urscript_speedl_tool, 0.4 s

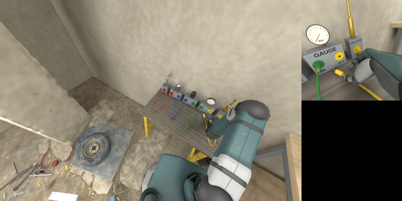R 518 822 429, -10 65 75, 99 0 14, 15, tips 15 25 124, 15 68 126, 7 44 74. Base. Camera 856, 0 79 61, 100 0 0

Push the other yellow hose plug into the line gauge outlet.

speedl(in_tool([0.007, -0.001, 0.027, 0.01, 0.01, -0.03]), a=5)
rq_move(213)
set_thumb([0.000, 0.000, 0.000])
set_index([0.000, 0.000, 0.000])
set_middle([0.000, 0.000, 0.000])
set_base([0.000, 0.000, 0.000])
